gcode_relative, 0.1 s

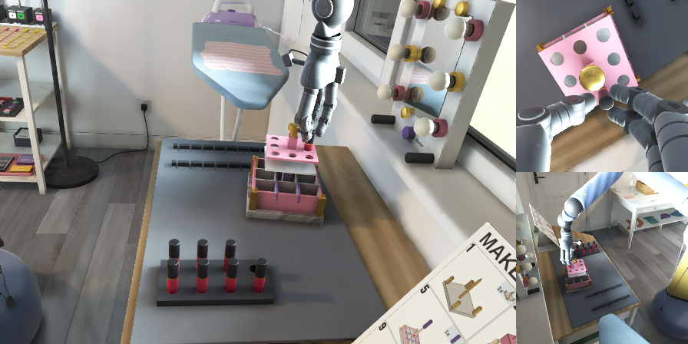R 555 -935 966, 8 3 -100, 99 13 8, 15, tips 0 -19 177, 15 19 178, -15 18 177. Base. Camera -219 -1343 1337, 71 49 -50, 61 -78 11

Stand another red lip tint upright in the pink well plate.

G91 G1 X-6.7 Y-0.9 Z11.3 A-0.1 B-0.2 C1.7 S15.2
